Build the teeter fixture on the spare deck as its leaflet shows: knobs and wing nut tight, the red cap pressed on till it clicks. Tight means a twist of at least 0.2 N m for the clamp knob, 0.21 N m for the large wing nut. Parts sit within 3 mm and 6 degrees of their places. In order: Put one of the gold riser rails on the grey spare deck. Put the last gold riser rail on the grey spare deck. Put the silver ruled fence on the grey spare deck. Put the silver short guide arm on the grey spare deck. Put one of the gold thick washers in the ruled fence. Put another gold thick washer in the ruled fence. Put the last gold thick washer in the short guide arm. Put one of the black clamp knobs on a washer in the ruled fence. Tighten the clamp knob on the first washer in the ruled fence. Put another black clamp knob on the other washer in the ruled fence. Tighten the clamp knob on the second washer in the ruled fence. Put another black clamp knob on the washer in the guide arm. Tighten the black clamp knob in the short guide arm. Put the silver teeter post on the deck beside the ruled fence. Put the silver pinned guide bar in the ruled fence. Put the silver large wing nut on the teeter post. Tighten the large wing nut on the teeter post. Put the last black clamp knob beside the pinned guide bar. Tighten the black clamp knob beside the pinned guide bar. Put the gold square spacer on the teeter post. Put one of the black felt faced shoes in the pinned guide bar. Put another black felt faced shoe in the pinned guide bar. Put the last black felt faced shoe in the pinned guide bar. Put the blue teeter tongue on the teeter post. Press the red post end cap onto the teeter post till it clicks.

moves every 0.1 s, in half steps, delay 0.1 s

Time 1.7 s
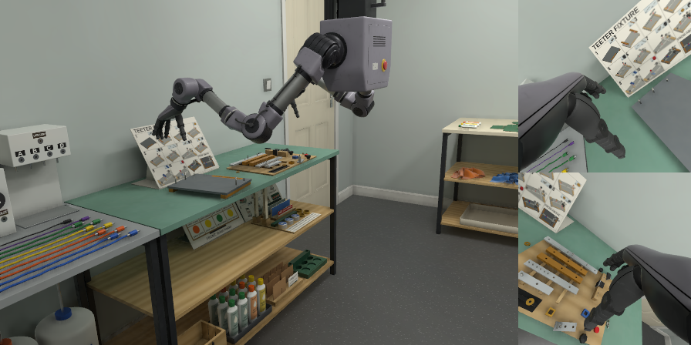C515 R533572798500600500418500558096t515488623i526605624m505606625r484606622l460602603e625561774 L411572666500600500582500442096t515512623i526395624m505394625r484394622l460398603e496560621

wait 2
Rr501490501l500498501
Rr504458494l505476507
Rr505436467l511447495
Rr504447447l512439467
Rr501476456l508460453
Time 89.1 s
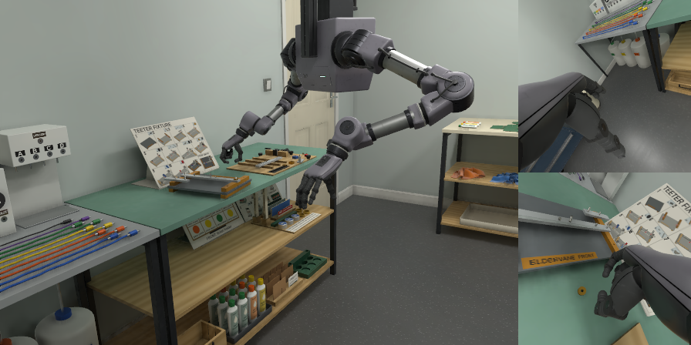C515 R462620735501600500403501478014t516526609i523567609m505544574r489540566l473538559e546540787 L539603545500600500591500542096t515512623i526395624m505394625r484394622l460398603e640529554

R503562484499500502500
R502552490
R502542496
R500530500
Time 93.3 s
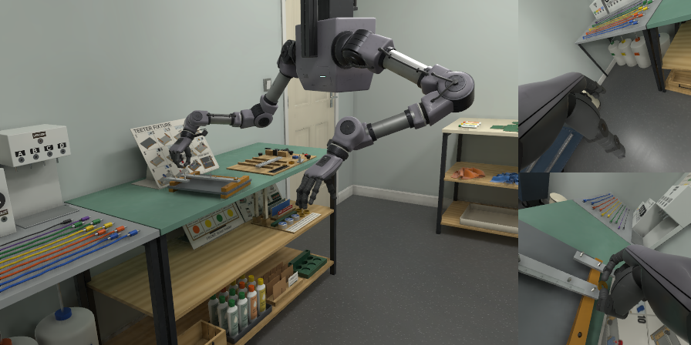C515 R409616708502600494442496419005t515531608i522559610m505544563r488542556l472540551e499565748 L539603545500600500591500542096t515512623i526395624m505394625r484394622l460398603e640529554

R501514498
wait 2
R500500500
hold
R500502500503500499500
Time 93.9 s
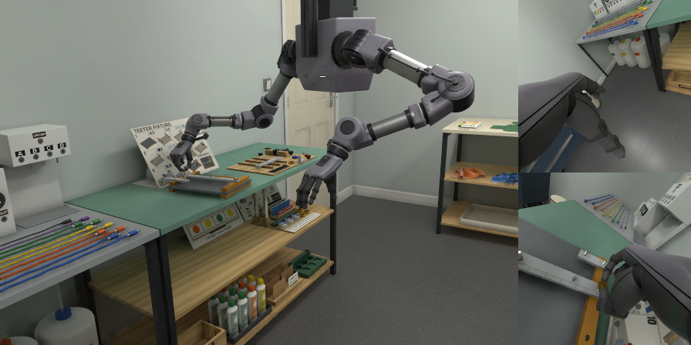C515 R410619708503600493442496419005t515531608i522559610m505544563r488542556l472540551e500566747 L539603545500600500591500542096t515512623i526395624m505394625r484394622l460398603e640529554

R498502499506500501500
R498504499t502505498m500501500r500501500l500501500
R500510500
R499512502
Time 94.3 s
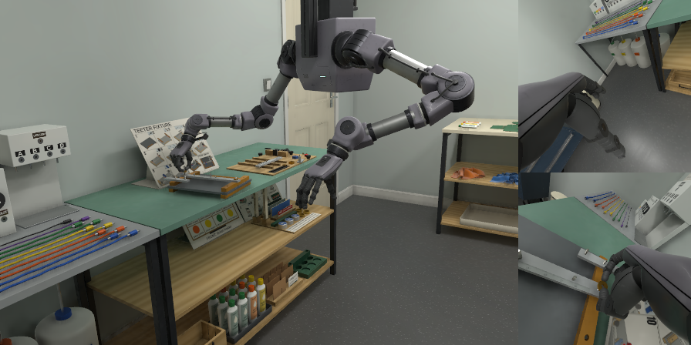C515 R410620708503600495442498419005t515531608i522559610m505544563r488542556l472540551e500566745 L539603545500600500591500542096t515512623i526395624m505394625r484394622l460398603e640529554

R500510500
R500510500
R502512501
R500512500
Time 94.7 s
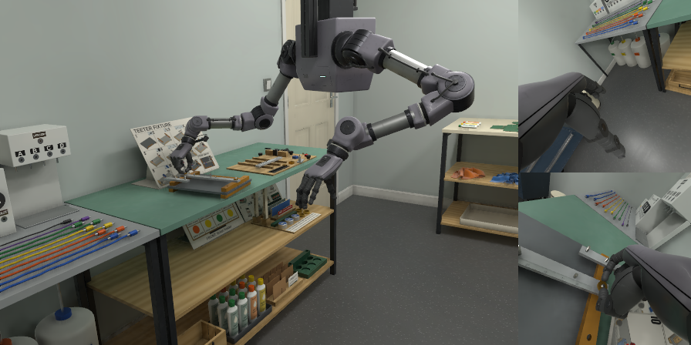C515 R410622708503600495442498419005t516531608i522559610m505545563r488543556l472541551e500567744 L539603545500600500591500542096t515512623i526395624m505394625r484394622l460398603e640529554

hold
R500498500
hold
hold
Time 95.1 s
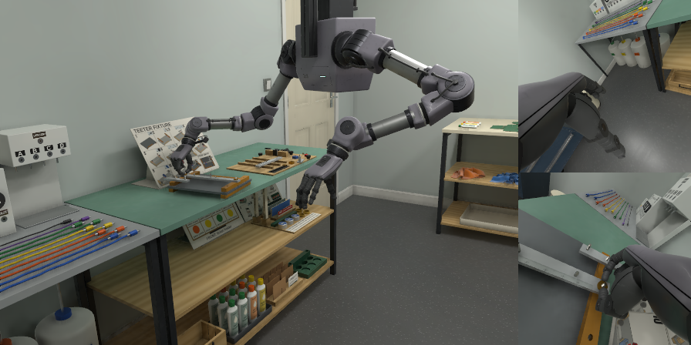C515 R410623708503600495442498419005t516531608i522559610m505545563r488543556l472541551e500567744 L539603545500600500591500542096t515512623i526395624m505394625r484394622l460398603e640529554

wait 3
Rt501504499i500496498
Rt500501500i500499500
Rt500499500i500501500
hold
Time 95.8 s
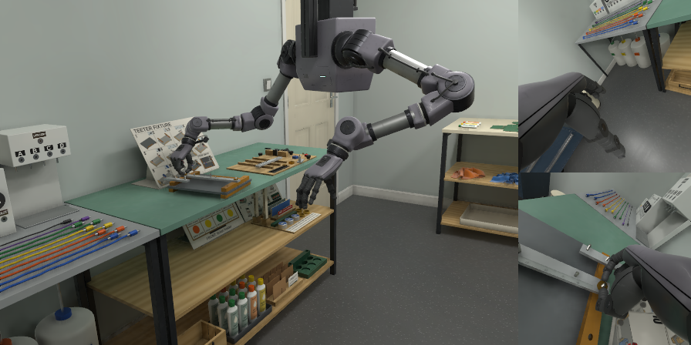C515 R410623708503600495442498419005t516531609i522559610m505545563r488543556l472541551e500567744 L539603545500600500591500542096t515512623i526395624m505394625r484394622l460398603e640529554

Rt500498500i500502500
Rt500496500i501505500m500499504r500498504l500499503
Rt500496500i501507500m500498507r500499505l501498505
Rm500498508r500499505l501498506
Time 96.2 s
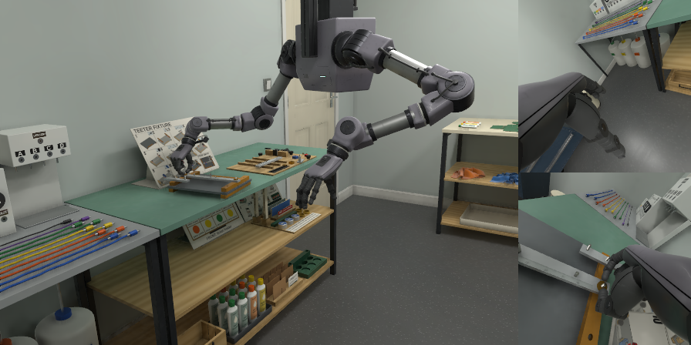C515 R410623708503600495442498419008t516529609i522561610m505545564r488543556l472540552e500567744 L539603545500600500591500542096t515512623i526395624m505394625r484394622l460398603e640529554

Rt500499500i500503500m500500506r500499506l500498505
Rm500501504
R500496500m500501503r500499504l500499502
R500482500
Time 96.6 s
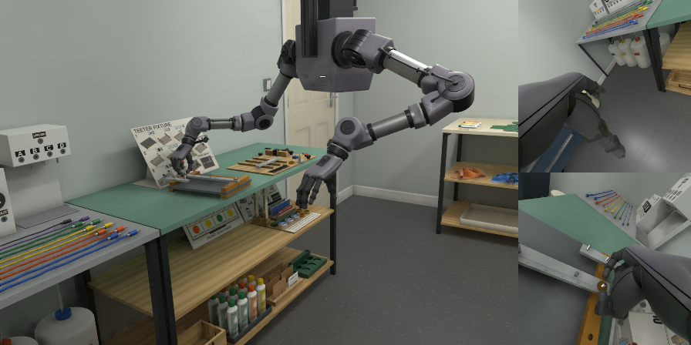C515 R410623708503600495442498419013t516526608i523566610m505543572r489541564l473538558e500567744 L539603545500600500591500542096t515512623i526395624m505394625r484394622l460398603e640529554

R500468500l500500501
R500454500
R500454500
R500472500
